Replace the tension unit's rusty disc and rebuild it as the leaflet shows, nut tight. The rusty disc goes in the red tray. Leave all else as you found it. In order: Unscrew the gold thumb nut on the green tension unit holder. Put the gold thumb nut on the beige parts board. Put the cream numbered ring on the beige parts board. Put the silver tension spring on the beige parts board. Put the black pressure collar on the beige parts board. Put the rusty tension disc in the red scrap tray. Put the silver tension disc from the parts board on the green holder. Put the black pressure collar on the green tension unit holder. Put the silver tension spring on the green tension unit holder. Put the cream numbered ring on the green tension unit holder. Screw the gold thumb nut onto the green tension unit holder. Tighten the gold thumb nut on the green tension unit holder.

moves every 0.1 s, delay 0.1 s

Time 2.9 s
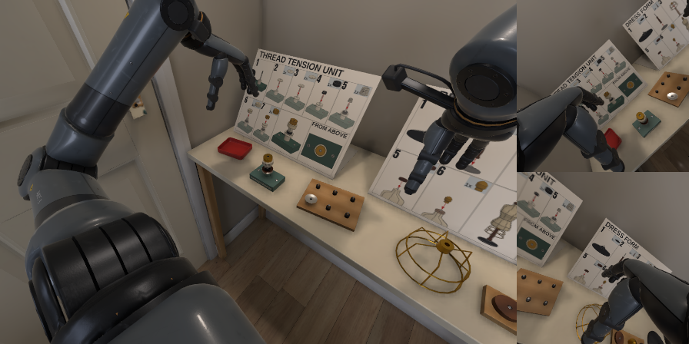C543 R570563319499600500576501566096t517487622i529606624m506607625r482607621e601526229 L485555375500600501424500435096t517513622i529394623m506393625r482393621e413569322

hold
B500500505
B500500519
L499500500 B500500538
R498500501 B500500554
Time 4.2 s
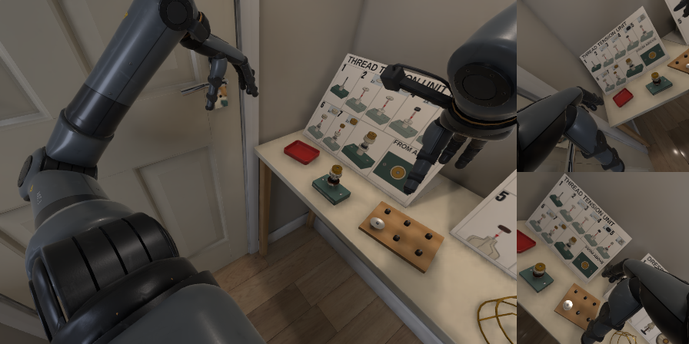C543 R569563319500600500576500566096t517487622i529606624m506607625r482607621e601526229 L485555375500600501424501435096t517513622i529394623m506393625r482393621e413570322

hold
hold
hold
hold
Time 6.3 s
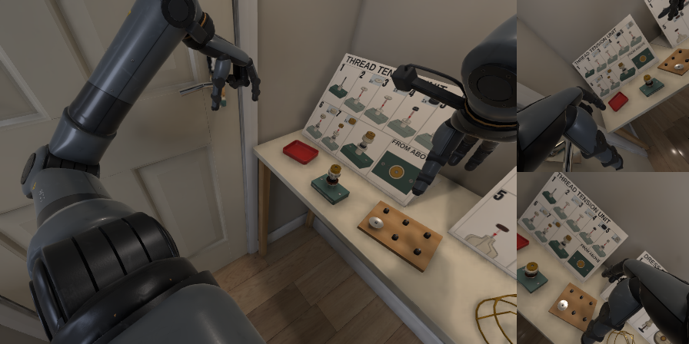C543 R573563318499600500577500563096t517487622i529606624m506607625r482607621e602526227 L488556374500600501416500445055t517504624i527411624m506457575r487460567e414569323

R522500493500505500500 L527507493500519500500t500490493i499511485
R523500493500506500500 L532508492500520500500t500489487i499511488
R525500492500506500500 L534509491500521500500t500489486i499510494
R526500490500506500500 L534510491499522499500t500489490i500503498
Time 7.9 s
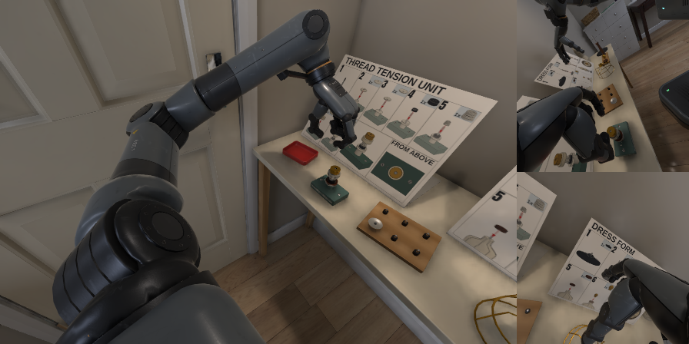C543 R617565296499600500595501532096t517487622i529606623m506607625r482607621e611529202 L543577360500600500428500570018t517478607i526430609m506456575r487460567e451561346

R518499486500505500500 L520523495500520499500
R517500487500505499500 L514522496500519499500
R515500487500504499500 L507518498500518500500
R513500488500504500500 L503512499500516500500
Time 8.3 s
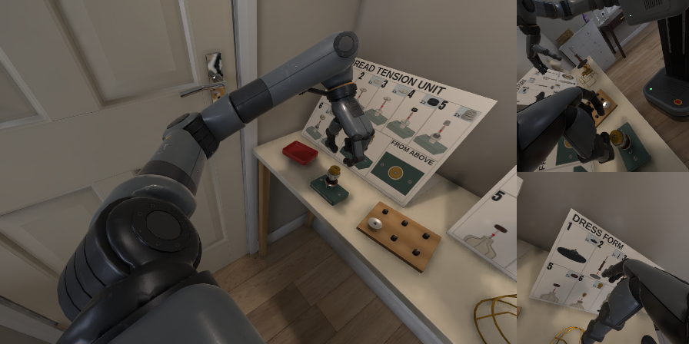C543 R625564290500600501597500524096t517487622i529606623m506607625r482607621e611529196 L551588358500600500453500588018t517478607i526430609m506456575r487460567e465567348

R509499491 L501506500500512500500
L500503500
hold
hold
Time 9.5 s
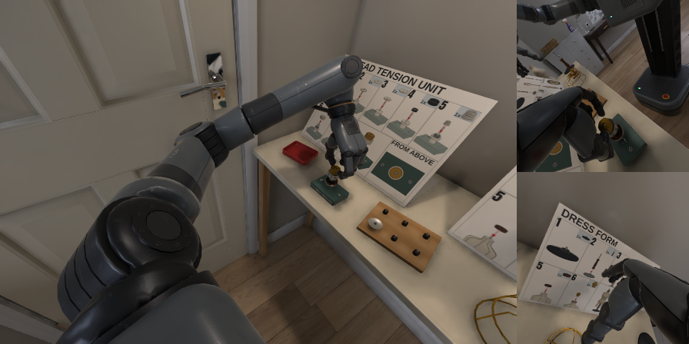C543 R628564287499600501598501522096t517487622i529606623m506607625r482607621e611529193 L551599360500600500465500594015t517475607i526432608m506456575r487460566e470572347

L500502500t501493498i500507497m500500497r500500497
L500500500t501492498i500507497
Lt501489496i499509496m500500497r500500497
Lt501487496i499510496m500500497r500500497
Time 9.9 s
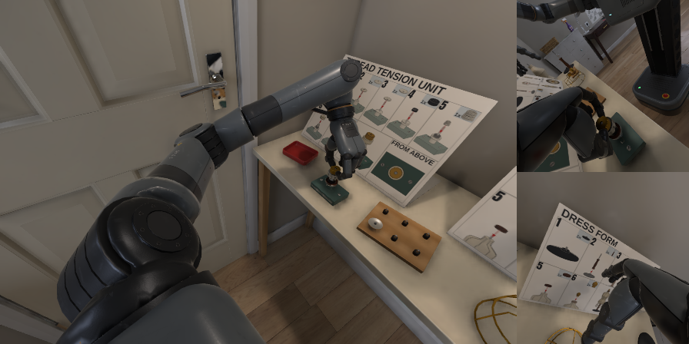C543 R628564287499600501598501522096t517487622i529606623m506607625r482607621e611529193 L551601360500600500465500594010t518472606i526436607m506456572r487460564e470572347

Lt502486495i499512495m500500497r500500497
Lt502485495i499513495m500500497r500500497
Lt502485494i499513494m500500497r500500497
Lm500500497
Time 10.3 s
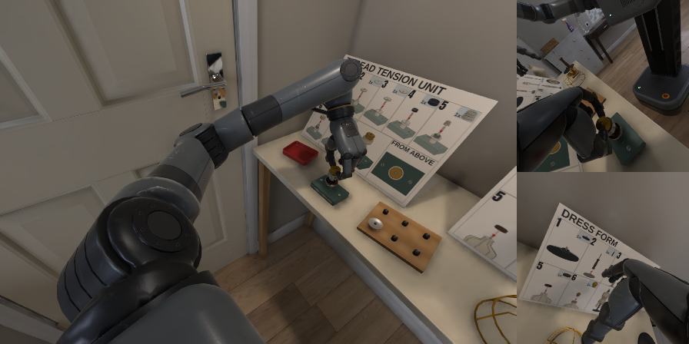C543 R628564287499600501598500522096t517487622i529606623m506607625r482607621e611529193 L551600360500600500465500594009t517471607i526436608m506456568r487460560e470572347

R501500499 L501501499500499500500m500500497r500499498
R501500499500501500500 L499500499500493500500
L498499499501487500500m500499498r500499499
L498499500501481500500
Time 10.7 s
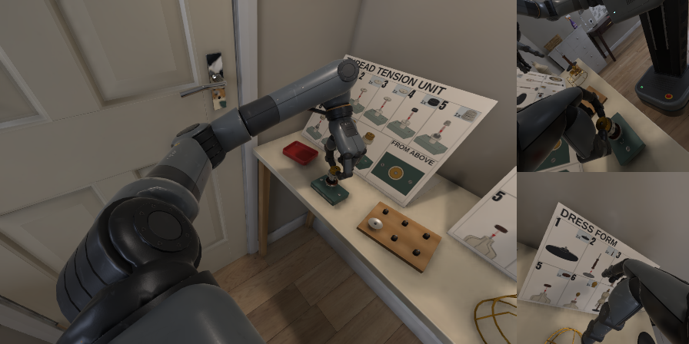C543 R628564287499600501598501521096t517487622i529606623m506607625r482607621e611529193 L551600360500600500459500591009t516471607i526436608m506456565r487459558e469573347

R499499500 L498499500500473500500t504485493r500499499e472497499
L498499501500460500500
L498499501500449501500
L498499501500445500500
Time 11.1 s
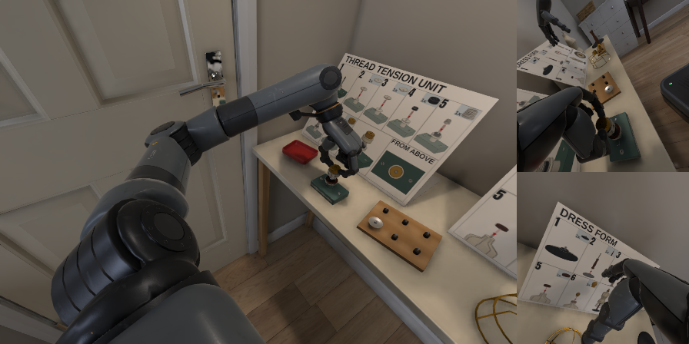C543 R628564287499600501598501521096t517487622i529606623m506607625r482607621e611529193 L551599361500600500420500560009t515471607i526436608m506455564r487458557e456571346

L498500500501446500500
L498500500500448500500
L497500500500449500500e483498493
L497500499500448500500
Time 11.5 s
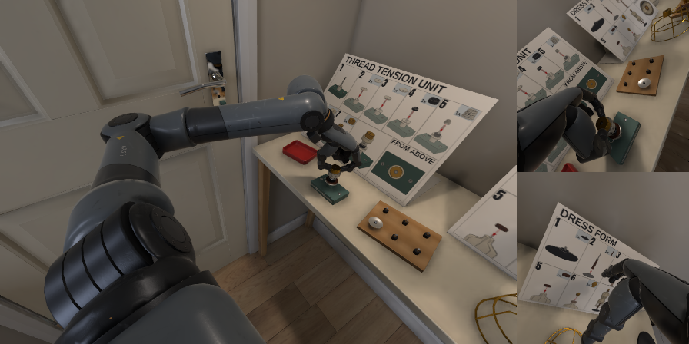C543 R628563287499600501598501521096t517487622i529606623m506607625r482607621e611529193 L550599362500600500401499484009t516471607i526436608m506455564r487458557e440564342

L497500499500445500500
L497499499501444501500
L498499500500444501500
L498499500500443501500e546515511
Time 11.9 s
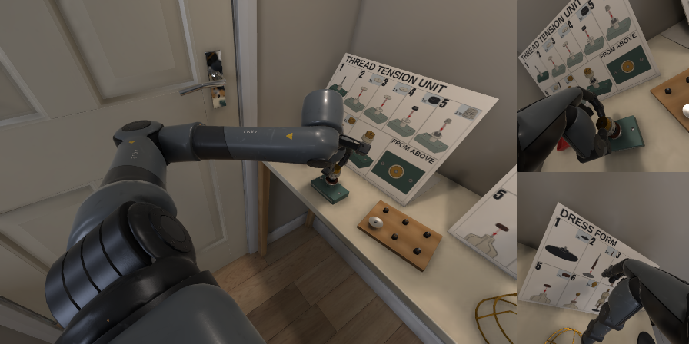C543 R628563287499600501598500521096t517487622i529606623m506607625r482607621e611529193 L549599361500600500444500417009t516471607i526436608m506455564r487458557e443568343

L498500499500444501500e550502511
L498500499501449501500e544484511
L499500499500458501500e534458511
L499501499499463501500t504486494i499514493r500499500e529441509
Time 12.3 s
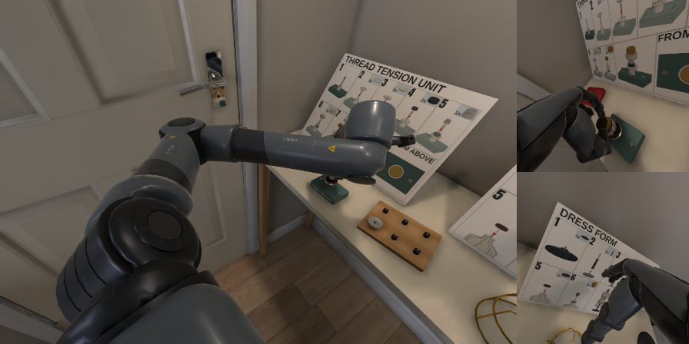C543 R628563287499600501598500521096t517487622i529606623m506607625r482607621e611529193 L549599360501600500520500402009t516471607i526436608m506455564r487458557e462569347

Re500500500 L498500500500466501500e525446503
L497500500500469501500e523459499
L497500501499480500500e514476498
L498500501499492500500
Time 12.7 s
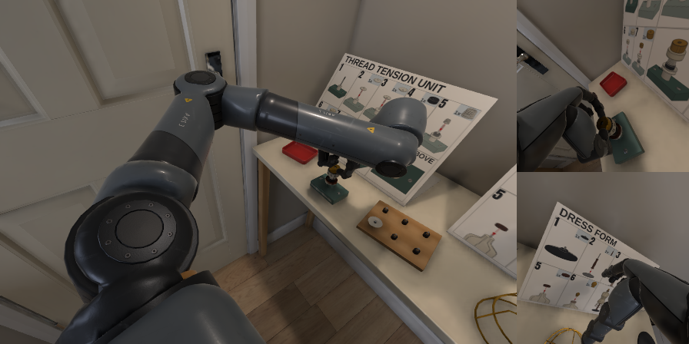C543 R628564287499600501598501521096t517487622i529606623m506607625r482607621e611529193 L548599360500600501563501422010t517472607i525437608m506455564r486457557e474547349

hold
hold
L499500500500500500500
hold
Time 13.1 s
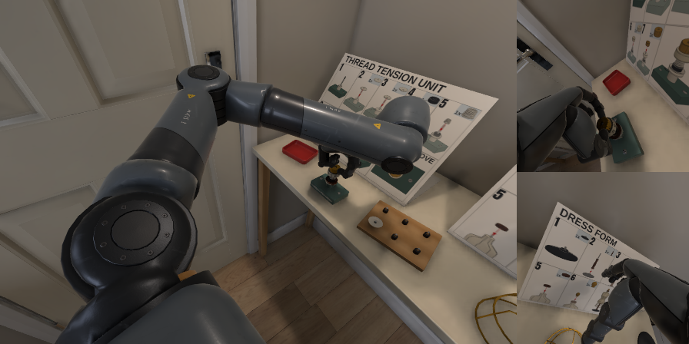C543 R628563287499600501598501521096t517487622i529606623m506607625r482607621e611529193 L549598360499600501566501425010t517472607i525437608m506455564r486457557e476545349

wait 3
Lt501492497i499507497
Lt500499500i500501500
Lt500501500i500499500
Lt500502500i500498500
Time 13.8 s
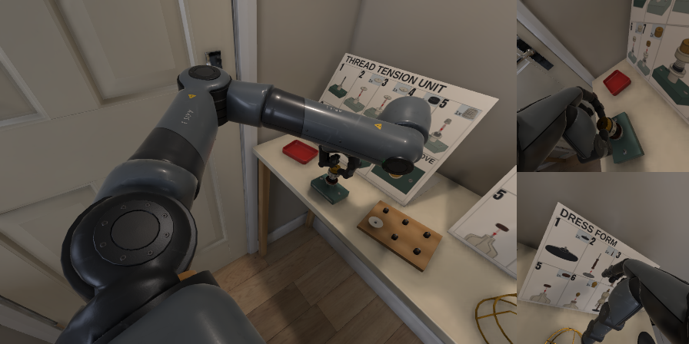C543 R628563287499600501598501521096t517487622i529606623m506607625r482607621e611529193 L549598360499600501566501425011t517473608i525437609m506455564r486457557e476545349

Lt500502500i500497500
L500501500t500502499i500497500
R500500500 L501500500t500502499
hold
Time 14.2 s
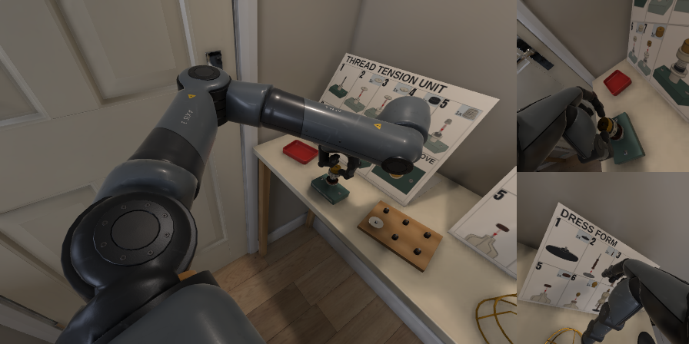C543 R628563287499600501598500521096t517487622i529606623m506607625r482607621e611529193 L549598360499600501566501425015t517476608i526433609m506455564r486457557e476545349

L501501500499507499500t500505500i501495500m500501503r500501502e496491499
L502501500499519499500t500503500m500501506r500501505
R500499499 L502500501499532499500m500501507r500501505
L500501501499545499500m500500506r500501505
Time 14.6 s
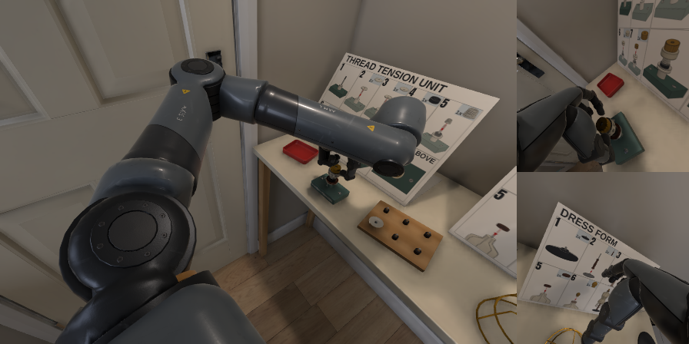C543 R628563287499600501598501521096t517487622i529606623m506607625r482607621e611529193 L549598360500600500550500413021t517480607i526429609m506456568r487458560e473542348

L500501500500553499500m500500505r500501505
L500500499500556499500r500501504
L501499499499557499500m500500502r500501503e449489486
R500500500 L501499500499556499500
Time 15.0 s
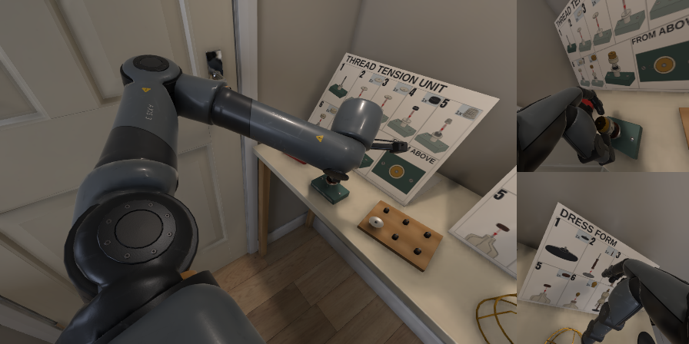C543 R628563287499600501598501521096t517487622i529606623m506607625r482607621e611529193 L550599361499600500474499404021t517480607i526428609m506456574r487459566e455540346

L501500500500553498500
R499500501 L500500500500550498500
L500499500499545499500t500498500i500502500
R500500500 L501499501499542499500
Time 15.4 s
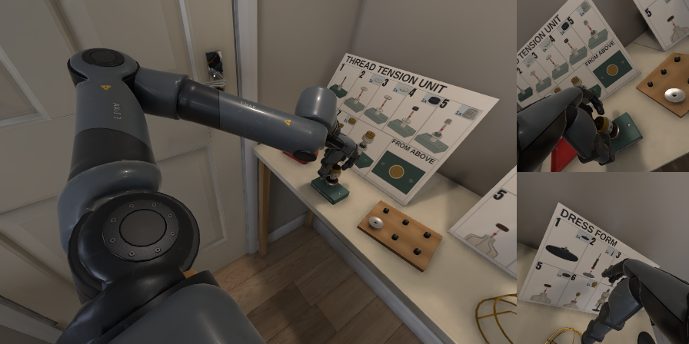C543 R628563287499600501598500521096t517487622i529606623m506607625r482607621e611529193 L550599361499600501413499450021t517480607i526428609m506456574r487460567e440537341

L502499501499540499500
L501499501499539499500t500499500i500501500
L501499500499540499500t500496499i500503499m500500498r500500498
L501499499499541499500t500501500i500501500m500500501r500500501
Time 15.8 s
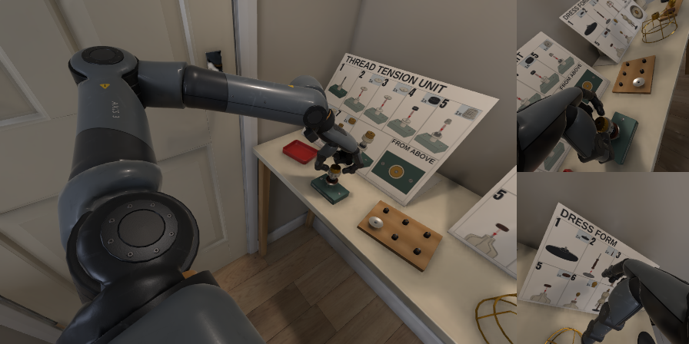C543 R628563287499600501598500521096t517487622i529606623m506607625r482607621e611529193 L550599361499600501400499509018t517478607i526430609m506456574r487460567e441536341

L501499499499544500500t500498500i500503500m500500499r500500499
L501499499499550500500t500501501i500500501m500500501r500500501
L501500499499548500500t500498500i500502500m500500499r500500499
L501500499499537500500t500497500i500503500m500500501r500500501
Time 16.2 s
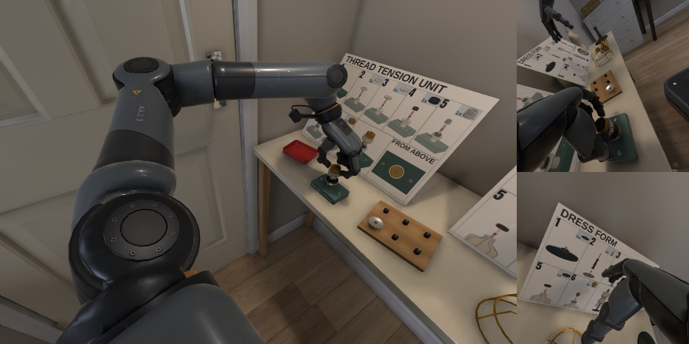C543 R628563287499600501598500521096t517487622i529606623m506607625r482607621e611529193 L551599361500600501429500570016t517476607i526432609m506456574r487460566e453541346

L500500499500524500500t500496500i500505500
L499499499500513501500t500496500i500504500
L499500499500500501500t500501500i500499500
L500500500500486501500t500498499i500501499m500500499r500500499
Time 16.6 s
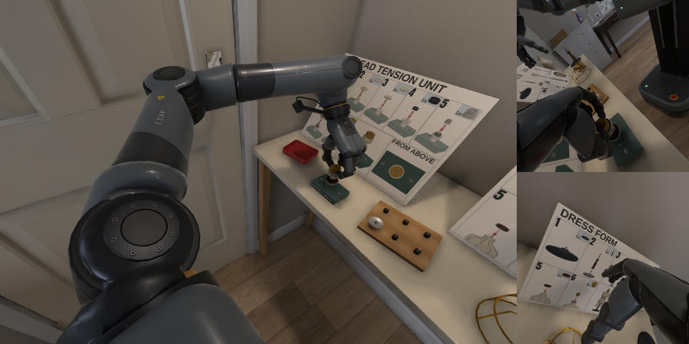C543 R628563287499600501598500521096t517487622i529606623m506607625r482607621e611529193 L551599360500600500454500589011t517474608i525437609m506456575r487460567e463545348

R500500500 L500500500500471501500t501495498i500504498m500500497r500500497e477489495
L500500500500457501500t501493498i500506498
L499500500501451500500m500500497r500500497
L498500500501452500500t501493498i500506498m500500497r500500497
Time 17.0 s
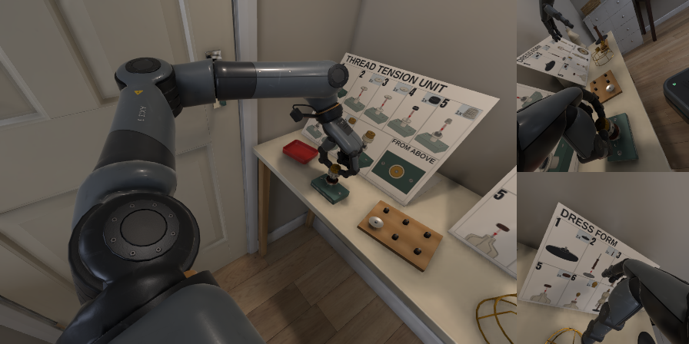C543 R628563287499600501598501521096t517487622i529606623m506607625r482607621e611529193 L551599361499600500417499555010t517473607i525437608m506456572r487460564e453541346

L498500500500456500500m500500497r500500497
L499500500500458500500m500500497r500500497
L499500499501459500500i499507497m500500497r500500497
L499500499501459499500
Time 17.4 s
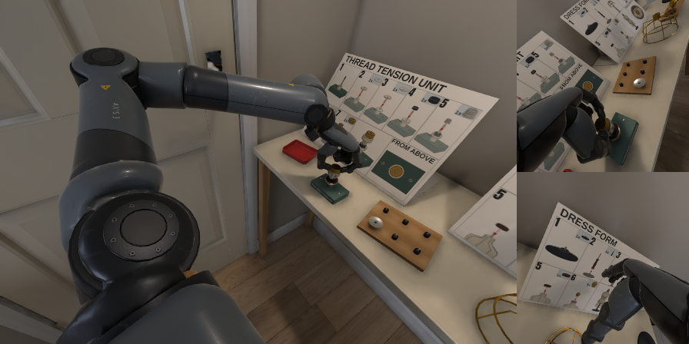C543 R628563287499600501598501521096t517487622i529606623m506607625r482607621e611529193 L550598361499600500400499493010t517472607i525437609m506456568r487460560e441536341

L499500499501459499500m500500497r500499498
L499500499501459500500
L498500499500455500500e514503507
L498500499500449500500m500499498r500499498
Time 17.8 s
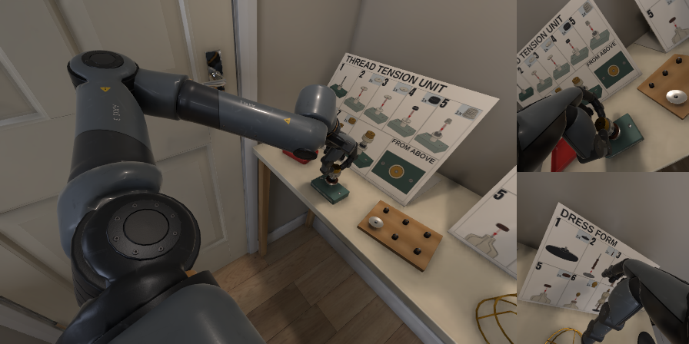C543 R628563287499600500598501521096t517487622i529606623m506607625r482607621e611529193 L550598361500600500423500436010t517472607i525436609m506456565r487459558e440537340

L498500499501446501500
L498500499501446501500
L498500499501446501500
L498500499501445501500t501495498r500499500e552509509
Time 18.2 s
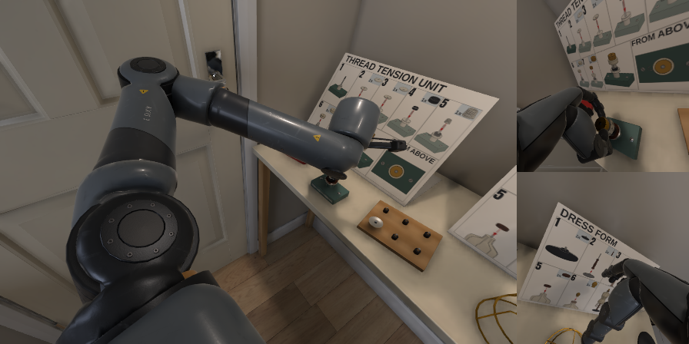C543 R628563287499600500598500521096t517487622i529606623m506607625r482607621e611529193 L550599361501600499493499400010t517472607i526436609m506455563r487458556e454541346

L498500499501453502500t501497499i500503499e545500504
L499500499500464502500t499500500i500499500r500501500e534492500
L499499499500478501500t500501500r500501500
Lt500502500i500498500
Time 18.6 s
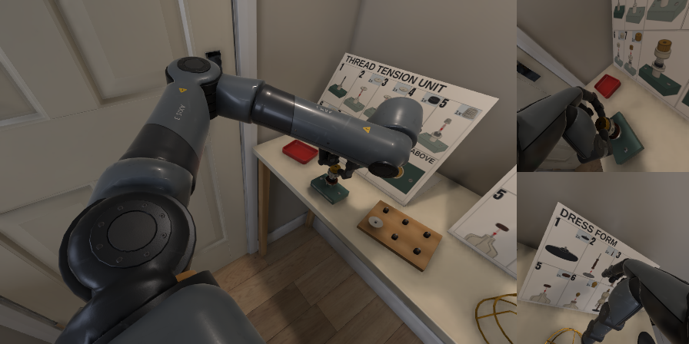C543 R628563287499600501598500521096t517487622i529606623m506607625r482607621e611529193 L549598360500600500554500416011t517473608i526435609m506455563r487458556e472542348

L499500500500499500500t500503500i500498500
Lt500503500i500497500
Lt500501500i500499500
R501500499 L501500500500507500500t500504500i501495500m500501503r500501503e495497500
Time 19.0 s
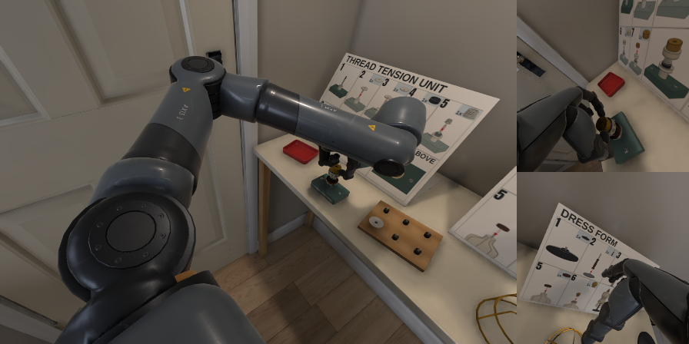C543 R628563287499600501598500521096t517487622i529606623m506607625r482607621e611529193 L549598360500600500557500418016t517476608i526433609m506455563r487458556e474541348

L500500501500518500500m500500506r500501505
L500500501500532500500m500500506r500500507
L500500500500545499500m500500506r500501506
L500500500499552499500m500500505r500501505e452491492
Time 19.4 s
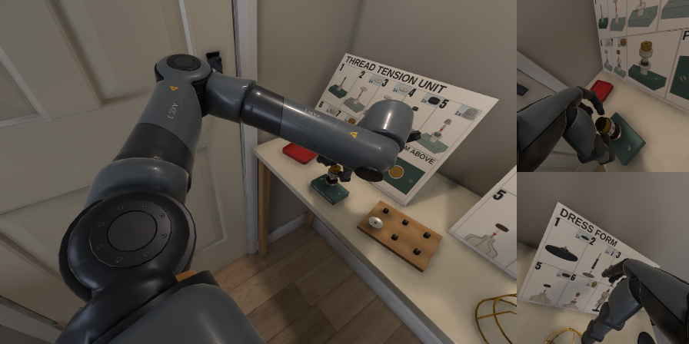C543 R628564287499600501598501521096t517487622i529606623m506607625r482607621e611529193 L550599361500600500524500403021t517479608i526428609m506455569r487459562e468540348

L500500500499554499500m500501504
R499500500 L500499500499554499500r500500502
L500499500499554499500m500500502
L501499500500552498500m500500501
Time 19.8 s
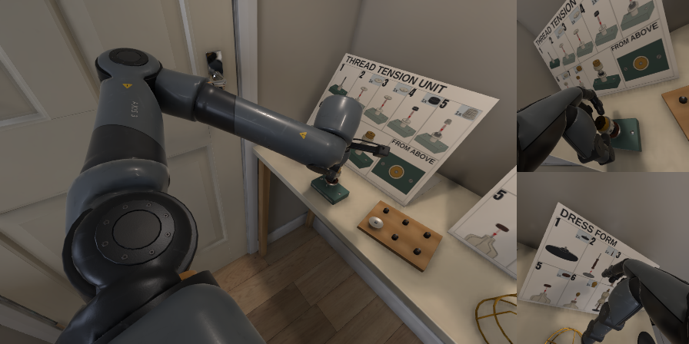C543 R628563287499600501598501521096t517487622i529606623m506607625r482607621e611529193 L550599361498600500446499416021t517479608i526428609m506456574r487460566e448537344

L501499501500547498500
L501500501499543499500t500499500
L501499500499541499500t500497499i500502499m500500499r500500499
L501499501499539499500t500498500i500502500m500499500r500499500
